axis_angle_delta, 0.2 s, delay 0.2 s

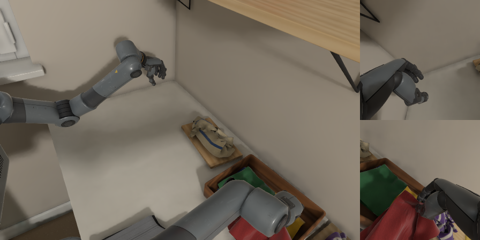R 801 -321 110, 15 3 -99, 96 22 15, 0, tips 17 42 121, 24 57 124, 6 58 125, -13 52 121. L 690 369 184, 18 10 -98, -83 -51 -21, 36, tips 17 -20 124, 26 -73 125, 6 -74 124, -15 -74 121. Camera 405 -538 740, 31 70 -64, 92 -38 3

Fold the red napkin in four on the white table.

right position: 2.1 -0.4 -1.0; rotation: 0.18 -0.98 -0.08 5.4; gripper: 0.1; thumb: 0.2 1.4 -0.6; index: -0.1 -1.1 -0.4; middle: 0.0 -0.5 -0.3; ring: 0.0 0.0 0.0
left position: 0.0 0.0 0.0; gripper: 3.7; thumb: 0.0 0.0 0.0; index: 0.0 0.0 0.0; middle: 0.0 0.1 0.0; ring: 0.0 -0.1 0.0
